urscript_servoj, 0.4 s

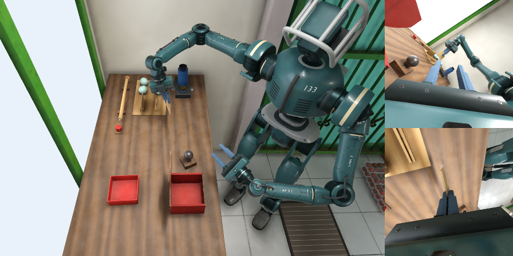R joints 93 90 -99 93 108 -88 -48, 349 -482 969, -9 31 -95, -74 62 27, 2. L joints 43 26 -68 88 -23 40 -59, 426 -94 998, -5 -99 15, -68 15 72, 40. Torso joints 426. Base. Camera 1012 258 1878, -51 -43 -74, -69 72 5
servoj([1.6153, 1.5756, -1.7226, 1.6159, 1.8858, -1.5431, -0.8297]) # right
rq_move(250) # right
servoj([0.7518, 0.4475, -1.1792, 1.5317, -0.4042, 0.6962, -1.0364]) # left
rq_move(163) # left
set_torso([0.426])
set_base([0.000, 0.000, 0.0000])

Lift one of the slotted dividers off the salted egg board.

servoj([1.7008, 1.4321, -1.8823, 1.6254, 2.1897, -1.4643, -0.7823]) # right
rq_move(255) # right
servoj([0.7467, 0.4447, -1.1788, 1.5232, -0.4038, 0.7025, -1.0439]) # left
set_torso([0.429])
set_base([0.000, 0.000, -0.0003])
